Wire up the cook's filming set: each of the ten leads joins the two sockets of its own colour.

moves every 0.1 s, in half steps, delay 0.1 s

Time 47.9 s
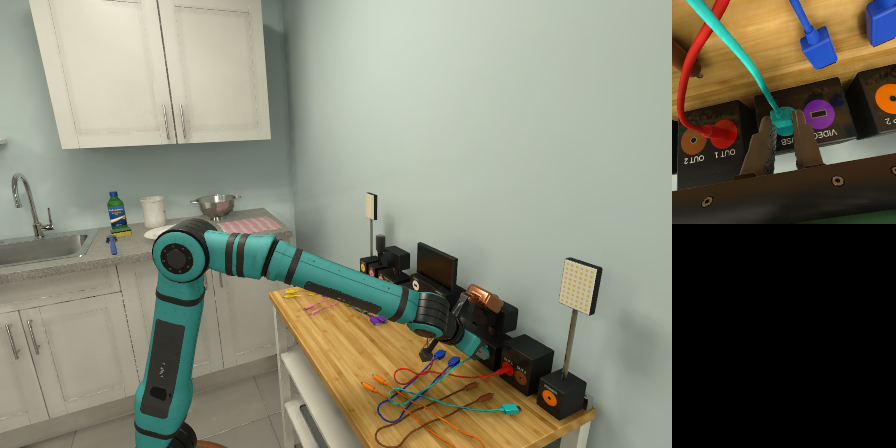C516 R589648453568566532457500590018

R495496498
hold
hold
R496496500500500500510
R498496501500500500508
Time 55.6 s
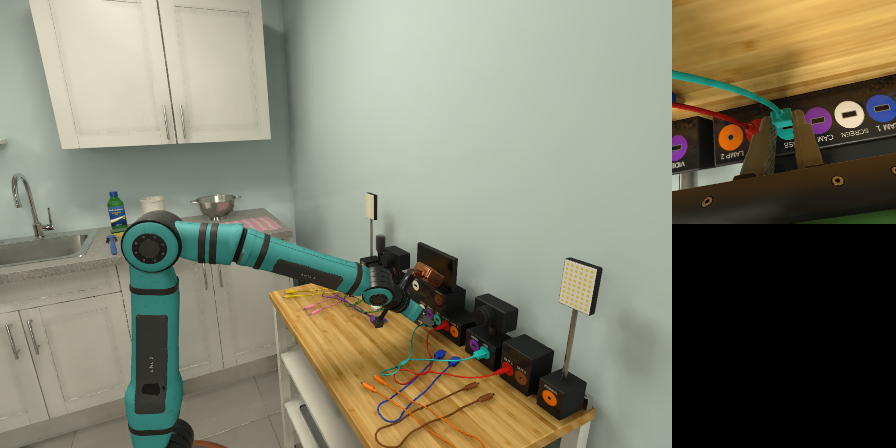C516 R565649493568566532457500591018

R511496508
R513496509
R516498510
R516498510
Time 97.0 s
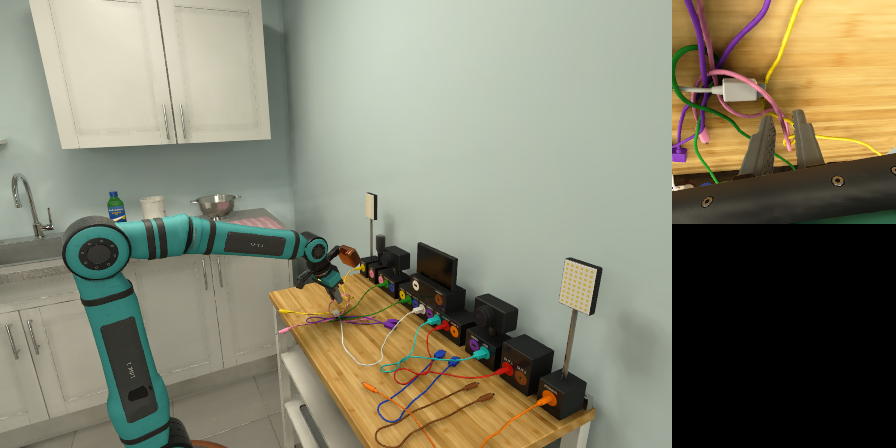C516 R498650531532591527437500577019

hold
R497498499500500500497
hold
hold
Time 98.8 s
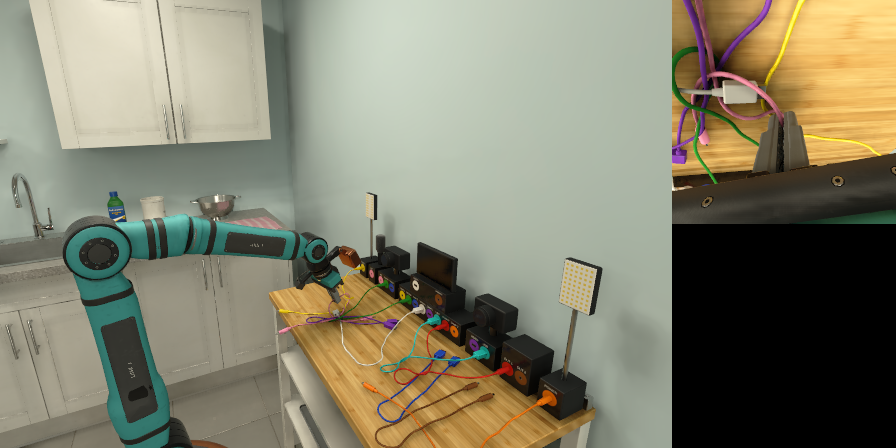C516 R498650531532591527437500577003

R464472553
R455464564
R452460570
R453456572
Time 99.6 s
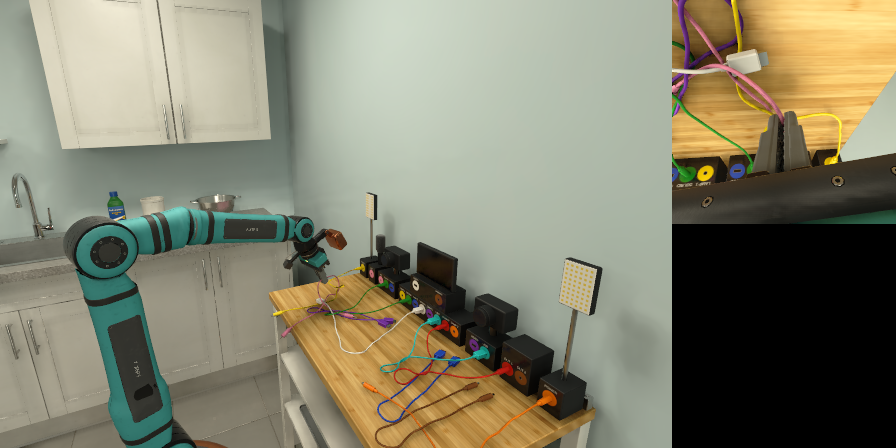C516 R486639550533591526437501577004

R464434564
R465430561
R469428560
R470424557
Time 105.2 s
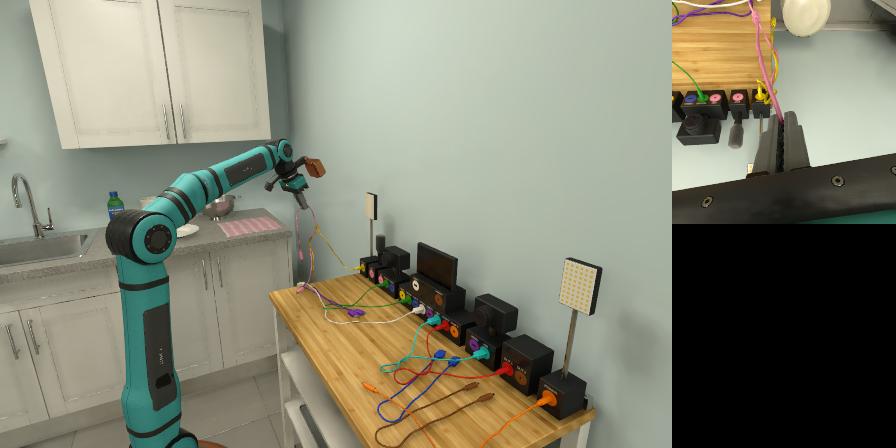C516 R470582586533591526437501577004

R498488496
R498478496
R500458496503500501500
R500444496
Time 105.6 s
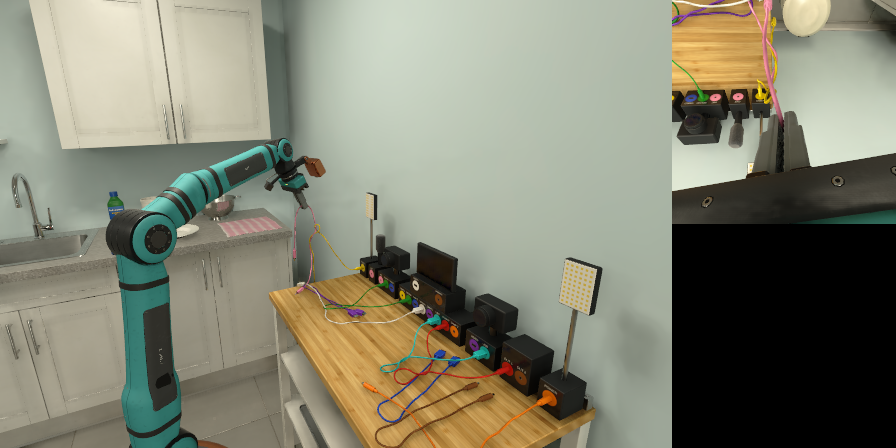C516 R469581586533591526437501577004

R501430493
R503424492
R504422489
R506422488
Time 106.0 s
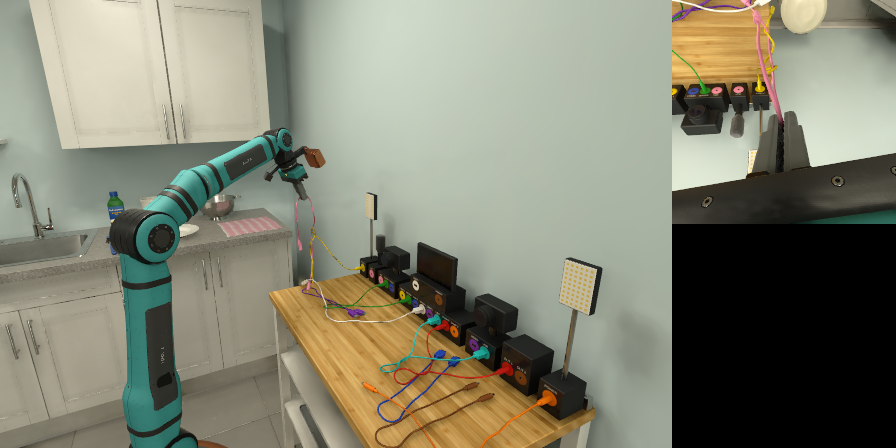C516 R470572585532591527437500577004

R509424482
R513426476
R521432470
R527436465
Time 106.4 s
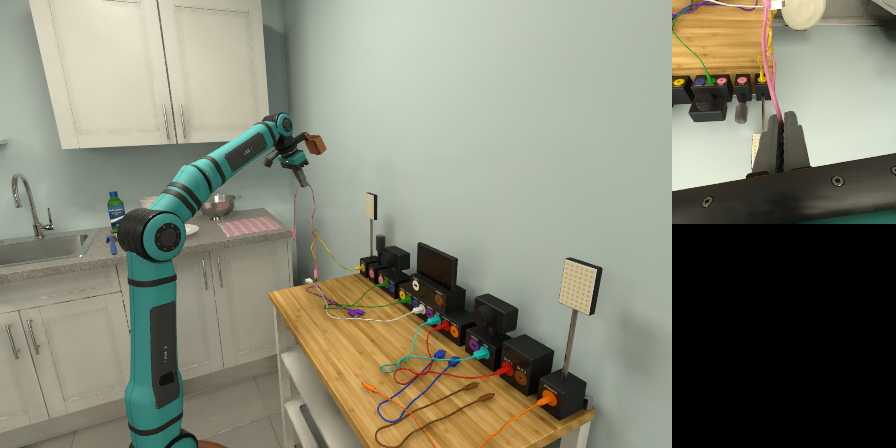C516 R471560583532591527437499577004

R533442457
R535446454
R537450449
R539456448
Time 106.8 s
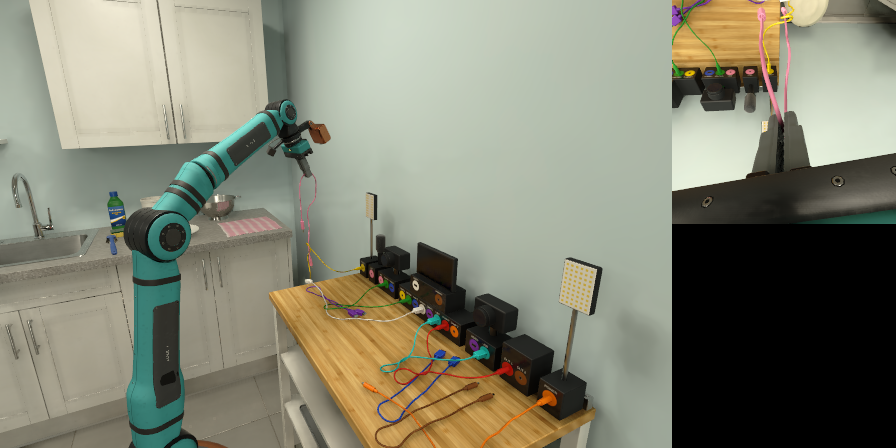C516 R476550577532591527437499577004

R538462450
R535468457
R525478468
R516486479
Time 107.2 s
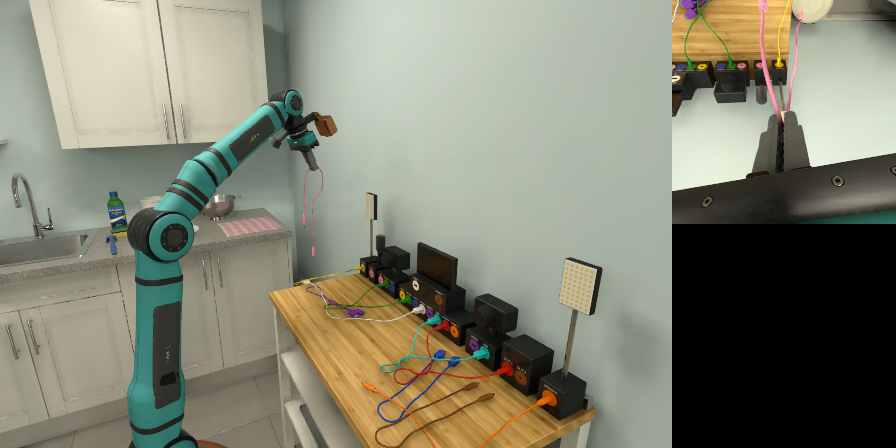C516 R482544569532591527437499577004

hold
hold
hold
hold
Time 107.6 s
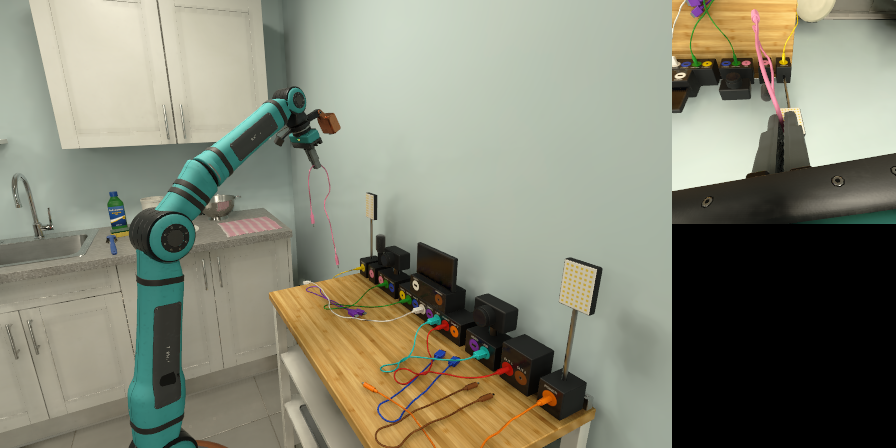C516 R484543567532591527437499577004

hold
hold
hold
hold
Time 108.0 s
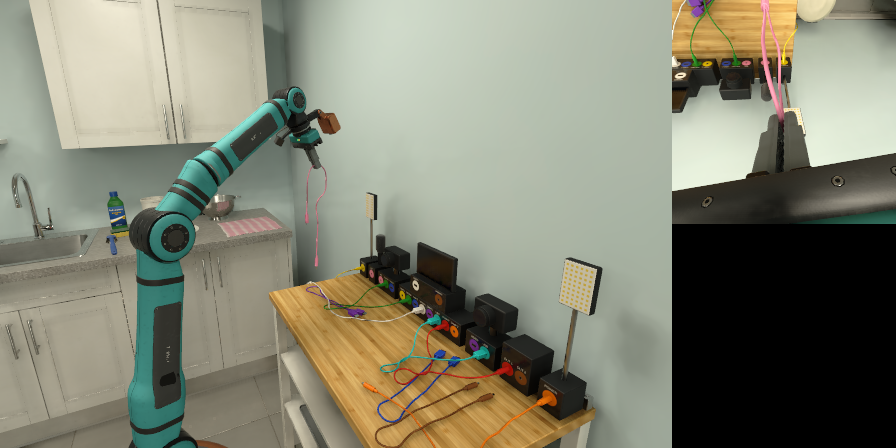C516 R484543567533591527437500577004

hold
hold
hold
hold
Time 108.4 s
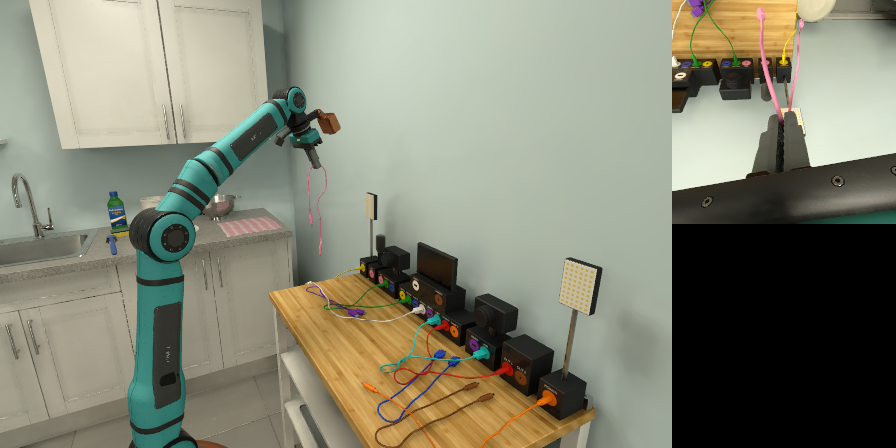C516 R484543567533591527437500577004

hold
hold
hold
hold
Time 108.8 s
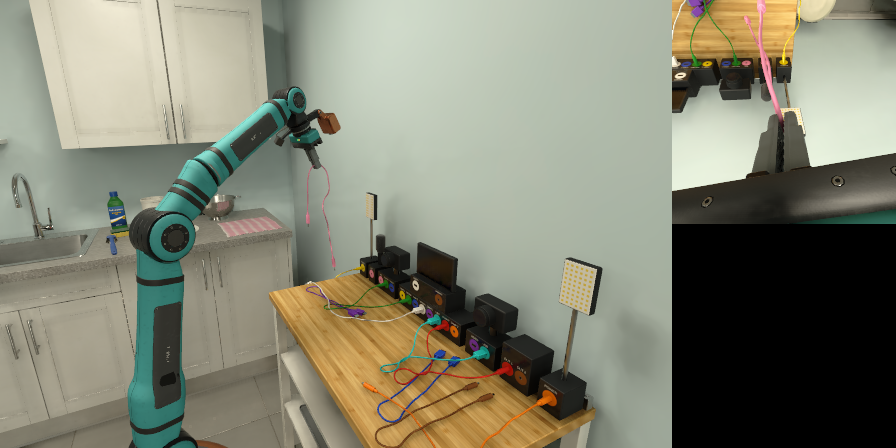C516 R484543567533591527437500577004

hold
hold
hold
hold
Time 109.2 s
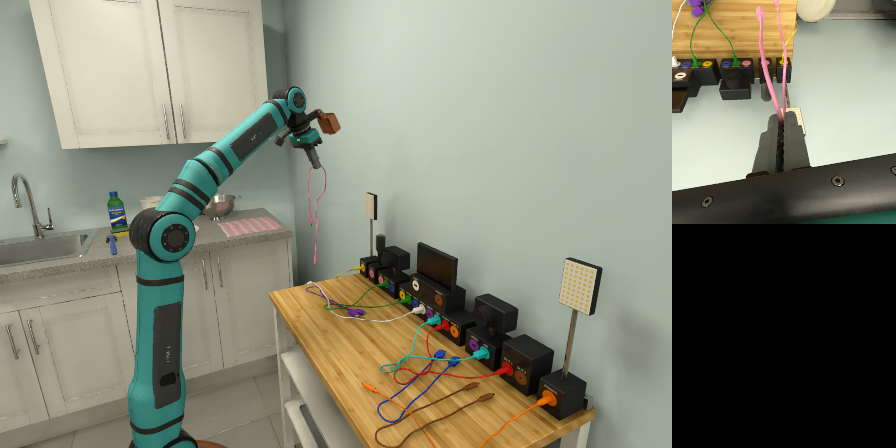C516 R484543567533591527437500577004

hold
hold
hold
hold
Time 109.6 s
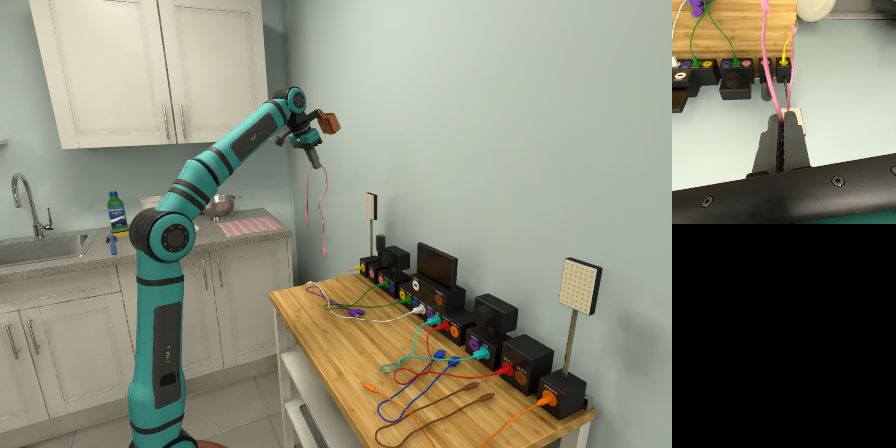C516 R484543567533591527437500577004

hold
hold
hold
hold
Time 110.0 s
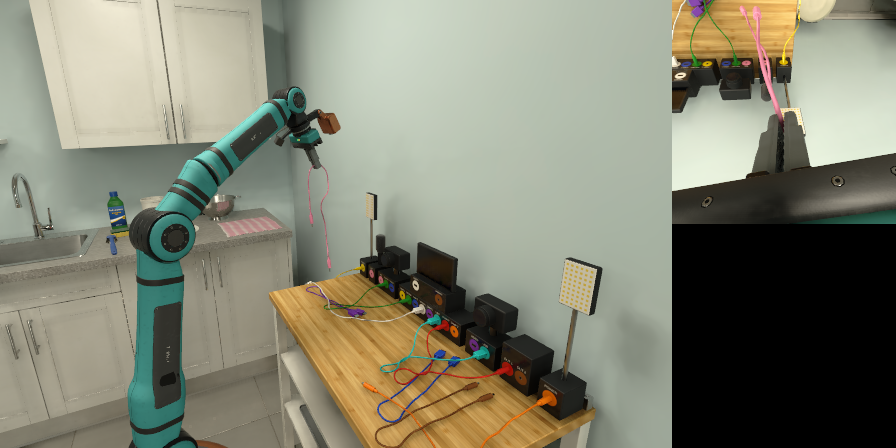C516 R484543567533591527437500577004

hold
hold
hold
hold
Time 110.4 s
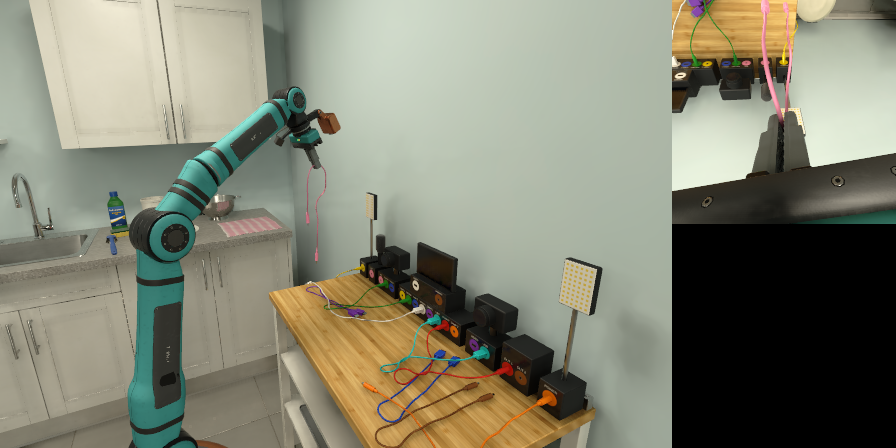C516 R484543567533591527437500577004

hold
hold
hold
hold
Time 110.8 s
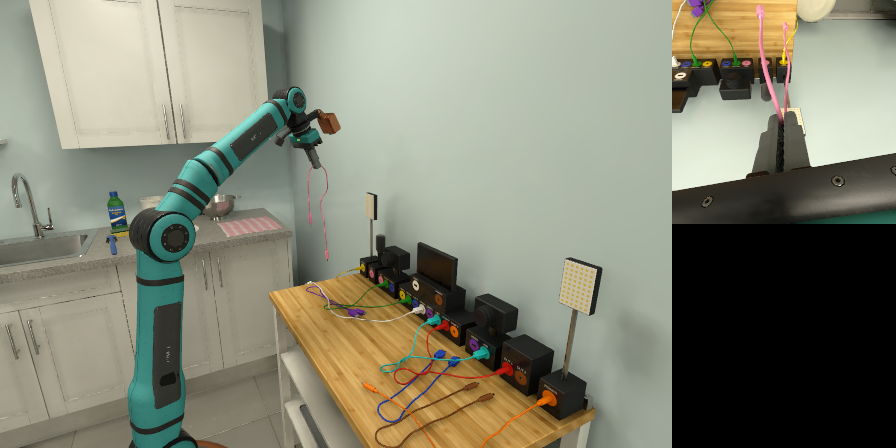C516 R484543567533591527437500577004

hold
hold
hold
hold
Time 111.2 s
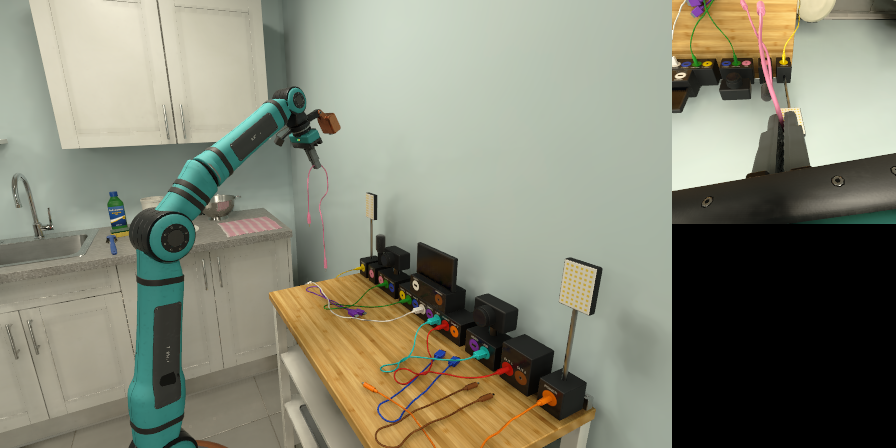C516 R484543567533591527437500577004

hold
hold
hold
hold
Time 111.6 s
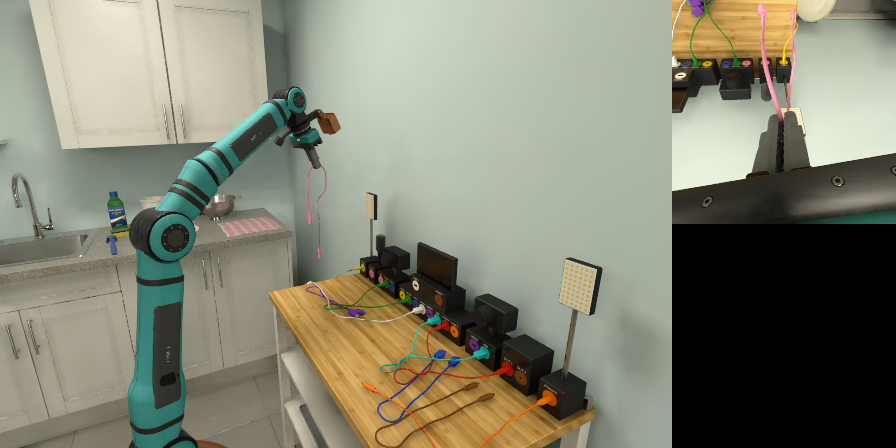C516 R484543567533591527437500577004

hold
hold
hold
hold
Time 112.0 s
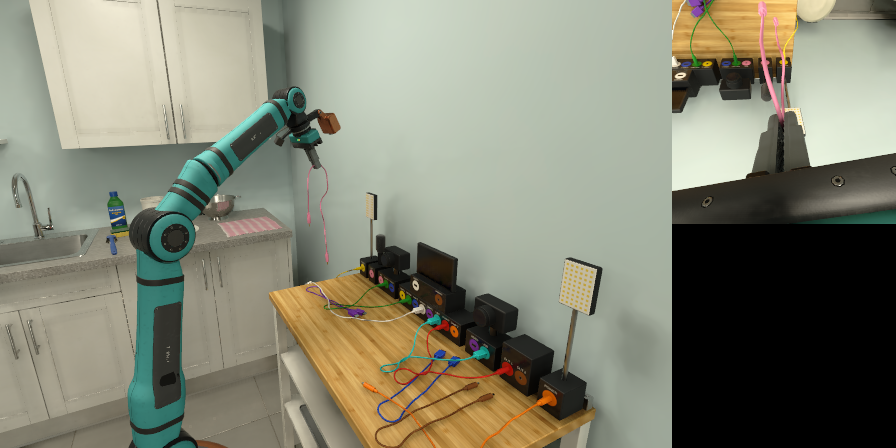C516 R484543567533591527437500577004

hold
hold
hold
hold
